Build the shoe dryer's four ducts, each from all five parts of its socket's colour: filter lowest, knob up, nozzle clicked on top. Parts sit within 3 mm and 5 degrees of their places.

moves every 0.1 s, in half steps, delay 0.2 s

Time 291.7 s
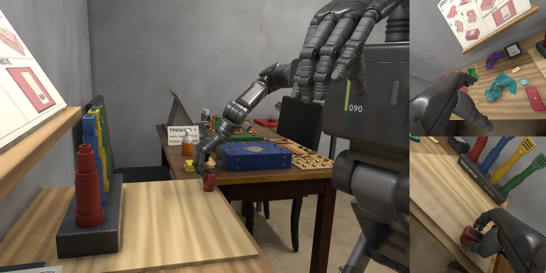C513 R505589503500600500410500456030t515523624i524568625m507569625r490540566l479539560e570511573 L541506351500600500584500555096t515512623i521394624m504394625r487393622l472396602e619494322

Rt500503500i500495500m500496500
Rt500504500i500494500m500496500
Rt500499500i500500499m500496500
Rt500501500i499498499m499500500
R499486497t502517495i498491497m499494497r500500498l500500498
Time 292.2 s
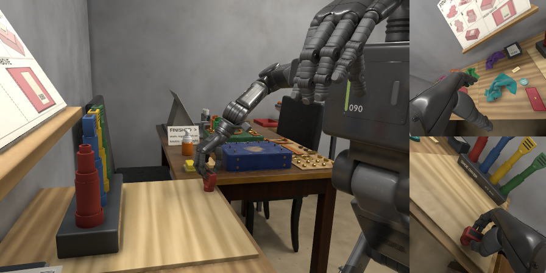C513 R505589503499600500410499456023t515525624i524563626m507564625r490540566l479539560e570511573 L541507351500600500584500555096t515512623i521394624m504394625r487393622l472396602e619494322

R497462493t503532489i497484495m499488494r500500497
R486436480500502500500t505539483i497480493m499483492l501500497
R472420462501504498500i497480492r500500497e465496496
R455420443501504498500i497479492m500483492r500500497l501501498e429504483
R441426427500504500500l501500498
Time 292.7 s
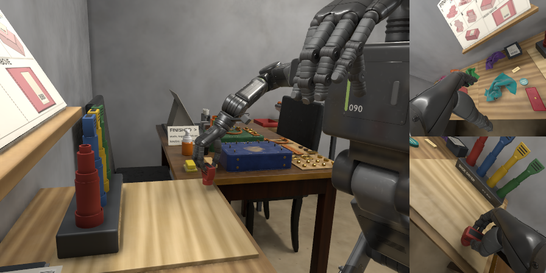C513 R503579500500600500410500457020t515528624i524562626m505563625r490540563l479539557e567509573 L542507351500600500583500555096t515512623i521394624m504394625r487393622l472396602e619494322

R434436419500506500500t504536484r500500497l500500498
R432438415500506500500
R434438416502506501500r500501497l500500498
R434438416501506503500
R435438417499506502500t506537484m498482492r500501498l500501498
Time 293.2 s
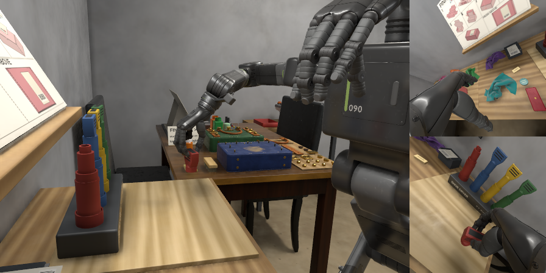C513 R487563481500600500408500461019t514528624i525561626m508563625r490540559l479540554e541507563 L541507351500600500584500555096t515512623i521394624m504394625r487393622l472396602e619494322

R435438417500506500500
R434438416500506500500e420462419
R435440417500506500500r499501499l500501499e428456417
R436438420499506502500
R437438418499506502500
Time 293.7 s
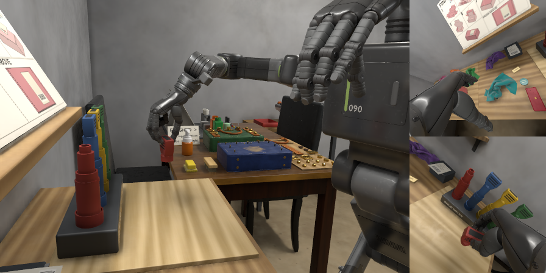C513 R470548460501600500406501466019t514528624i525561626m508563625r490541557l478541552e519498544 L541507351500600500583500555096t515512623i521394624m504394625r487393622l472396602e619494322

R437438418501506503500r500501499
R435438417501506503500
R435436417499506502500
R436438420499506502500e470466398
R436438420499506502500e475464390
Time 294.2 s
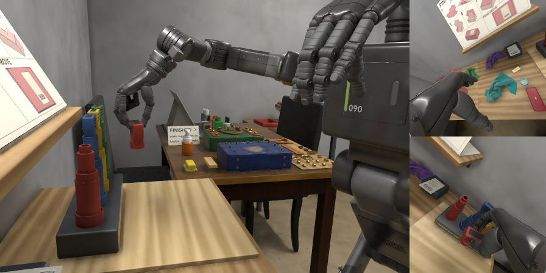C513 R454533440500600500404500471019t514528624i525561626m508563625r490543556l478541551e507490521 L541507350500600500583500555096t515512623i521394624m504394625r487393622l472396602e619494322

R436438420501508503500t507537483
R440454422
R444482429499506502500
R458512449
R478530475
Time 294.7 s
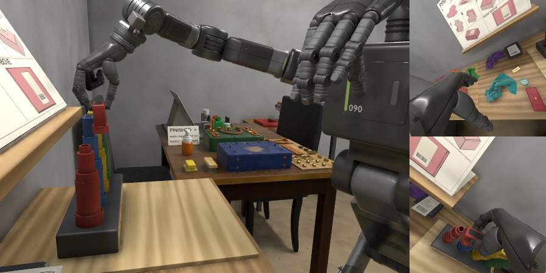C513 R439522420500600500403500476019t515528624i525562626m508563625r490543556l478541551e504484493 L541507350500600500583500555096t515512623i521394624m504394625r487393622l472396602e619494322

R493528496
R500514504
hold
R502498501
hold
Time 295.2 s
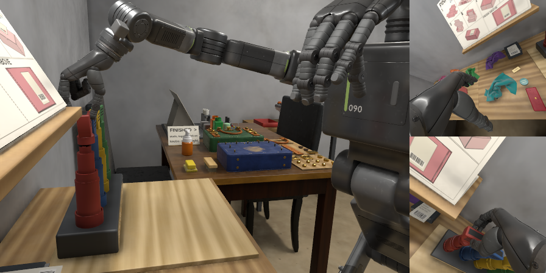C513 R435527417500600500403500477019t515528624i525562626m508563625r490543556l478541551e503487489 L541507351500600500584500555096t515512623i521394624m504394625r487393622l472396602e619494322

R503498499500502500500
R500498500500510500500
R498498499500518500500
R498498499
R501500498500506500500
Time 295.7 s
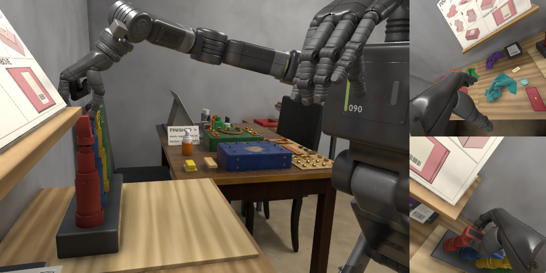C513 R435527416500600500402500483019t515528624i525562626m508563625r490543556l478541551e503487487 L541507350500600500583500555096t515512623i521394624m504394625r487393622l472396602e619494322

R502504501
R502508501
R502510501
R502510501e501498498
R503510502
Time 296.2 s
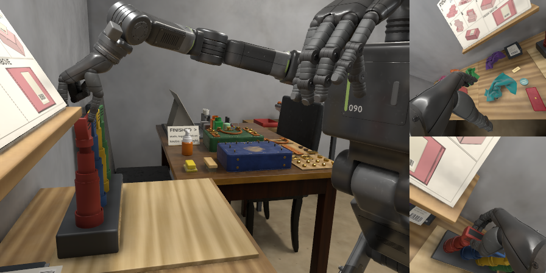C513 R435529416500600500401500485019t515528624i525562626m508563625r490543556l478541551e503487486 L541507350500600500584500555096t515512623i521394624m504394625r487393622l472396602e619494322

R503508502
R503512502
R501516503t507537484i495479491m497482491
R500518504
R501516505
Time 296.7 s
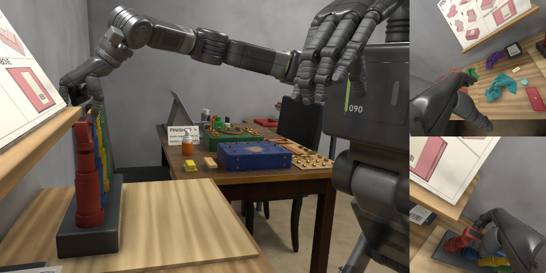C513 R435531416499600499401499485019t515528624i525562626m507563625r490543556l478541551e503487487 L541507350500600500584500555096t515512623i521394624m504394625r487393622l472396602e619494322

R501520505m501484492
R501524505
R500526507
R500530507t503537483m499485493
R500532507
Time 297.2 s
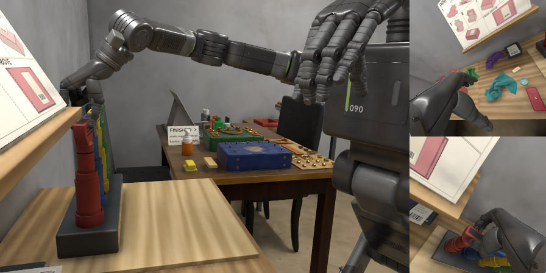C513 R435532416499600499401499485019t518527624i522562626m507561624r490543556l478541551e503488487 L542507350500600500584500555096t515512623i521394624m504394625r487393622l472396602e619494322

R500532504
R501532503
hold
hold
hold
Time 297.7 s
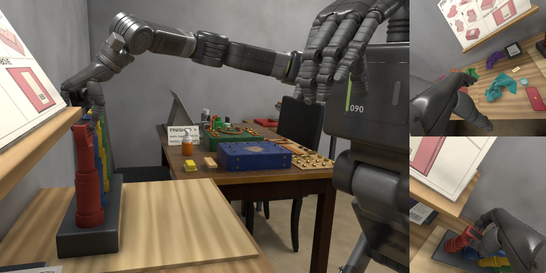C513 R435533416499600498401498485019t518528624i522562625m505561624r490543556l478541551e503489488 L542507350500600500584500555096t515512623i521394624m504394625r487393622l472396602e619494322

R502516501504490498500
R501506498504482498500
R501504498504474498500
R503504499503476499500
R503504502503482499500t501537484i498479492
R506504501500492500500
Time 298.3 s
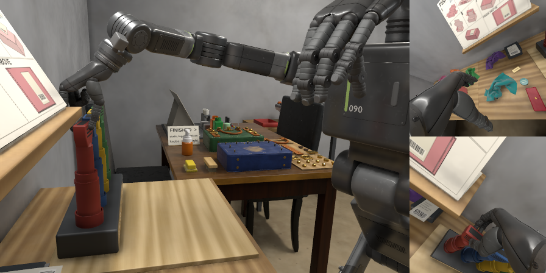C513 R434533416500600500404500472019t519527624i522563626m505561624r490543556l478541551e503489489 L541507350500600500584500555096t515512623i521394624m504394625r487393622l472396602e619494322

hold
hold
hold
R503502502501502498500
R503498502
R503498502501502498500
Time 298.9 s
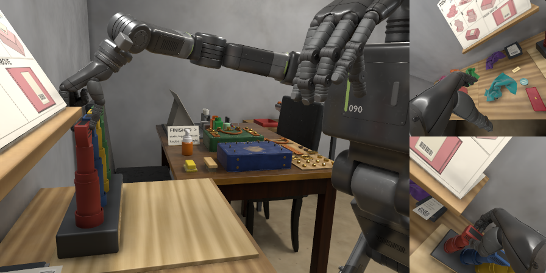C513 R435532416499600499405499469019t518528624i522563626m505561624r490543556l478541551e502490490 L541507350500600500584500555096t515512623i521394624m504394625r487393622l472396602e619494322

hold
hold
Rt500529489i499484494m500488495
R502498501t500510498i500494499m500496499
Rt500499500i500501500m500501500
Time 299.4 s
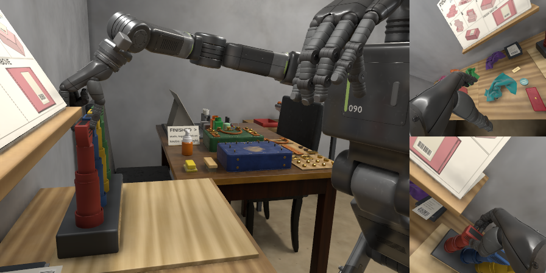C513 R435532416500600500405500470019t518527624i522563626m505561624r490543556l478541551e502489490 L541507350500600500584500555096t515512623i521394624m504394625r487393622l472396602e619494322

Rt500499500i499502500
Rt500499500i499502500m500502500
Rt500499500i499502500m500502500
Rt500496500i500506500m500506500r500499501l500499501
Rt499492499i501510499m500510500r500497503l500499504
Rt498494500r500498506l500499503
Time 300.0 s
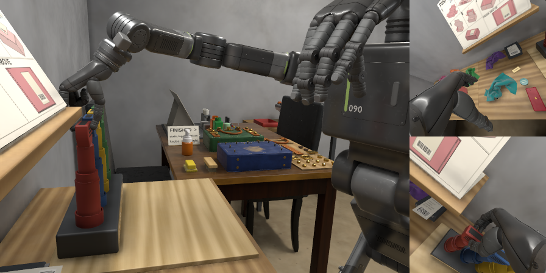C513 R435533416500600500405500470026t518524624i522566626m505564625r490543556l478541551e502490490 L541507350500600500584500555096t515512623i521394624m504394625r487393622l472396602e619494322

Rt498497500i501505500m501506501r500499504l501498504
Ri501501500r500500503l501498503
R502496501t499501500r500500502l501499503
Rr500500502
Rr500500502l501500502
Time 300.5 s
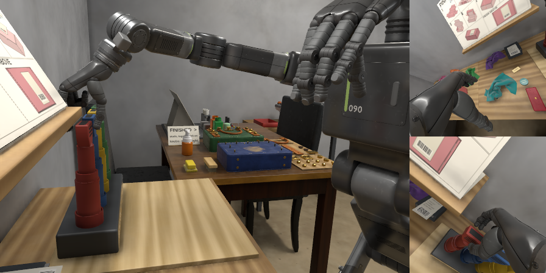C513 R435532416500600500405500470041t516518624i523574625m506574626r490540562l479539557e502489490 L541507350500600500584500555096t515512623i521394624m504394625r487393622l472396602e619494322

R503494502r500500502
R501474505r500500502
R499452518500502500500r500500502l500500501
R493444547e505474526
R487456581500504500500
R479476604500504500500
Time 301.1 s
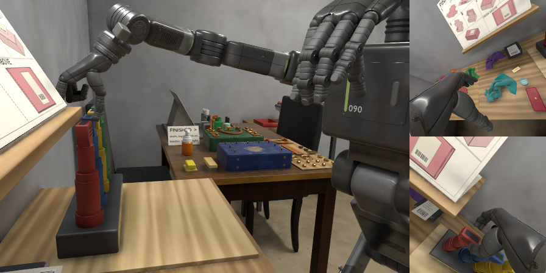C513 R434525419500600500404500470041t515519624i523574625m506574626r490540566l479539559e503486492 L541507350500600500584500555096t515512623i521394624m504394625r487393622l472396602e619494322

R478494615500506500500
R477502617500506500500
R477504617500506500500e512508573
R478504615500506500500
R479502613
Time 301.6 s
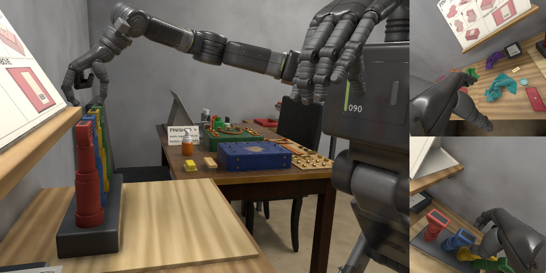C513 R428523447500600500403500475041t515519624i523574625m506574626r490540566l479539560e505487511 L541507350500600500584500555096t515512623i521394624m504394625r487393622l472396602e619494322

R479502613500504500500
R479502613500506500500
R480504603
R483506590502504501500
R488510567e508502521
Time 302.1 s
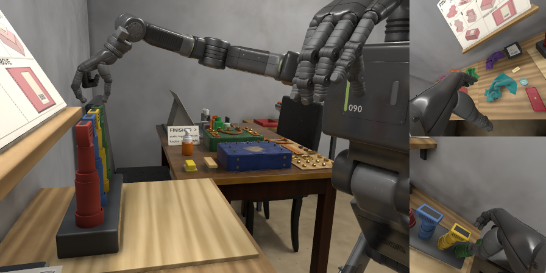C513 R422525475500600499402500479041t515519624i523574625m506574626r490540566l479539560e509491525 L541507351500600500584500555096t515512623i521394624m504394625r487393622l472396602e619494322

R494510545
R498504520500502500500
hold
R503498499
hold
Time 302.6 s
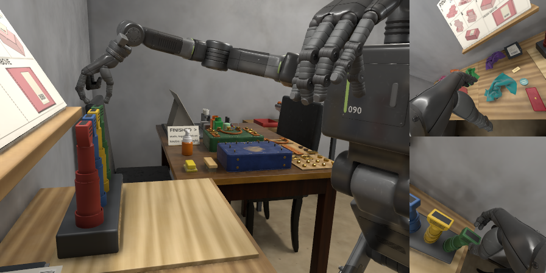C513 R419527485500600500402500481041t515519624i523574625m506574626r490540566l479539560e510492528 L541507350500600500584500555096t515512623i521394624m504394625r487393622l472396602e619494322

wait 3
R505496499
hold
hold
R504496500
hold
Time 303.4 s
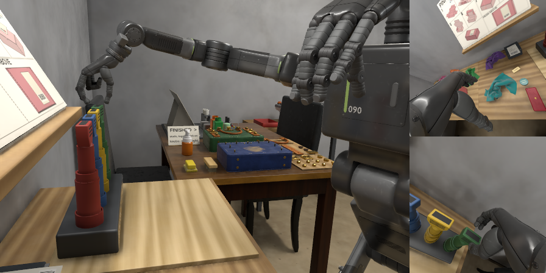C513 R419527485500600500402500481041t515519624i523574625m506574626r490540566l479539560e511492529 L541507351500600500584500555096t515512623i521394624m504394625r487393622l472396602e619494322

hold
R503510499t500504500i500496500m500494499
R503524499
R503530499t500504500i500496500m500495500
R503522499t500504500i500496500m500496500
Ri500496500m500496500
Rt499503500i500496500m500495500
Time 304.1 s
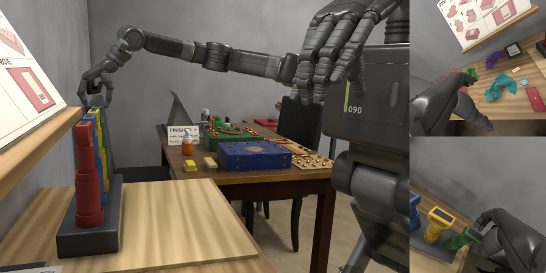C513 R419532485500600500402500481032t516522624i523570625m506569625r490540566l479539560e511494530 L541507350500600500584500555096t515512623i521394624m504394625r487393622l472396602e619494322

Rt499503500i500496500m500496500
Rt500504500i500496500m500496500
Rt500499500i500496500m500501500
Rt500501500i501500500m500499500
Rt501512498i499496499m500495498r500500499l500501499
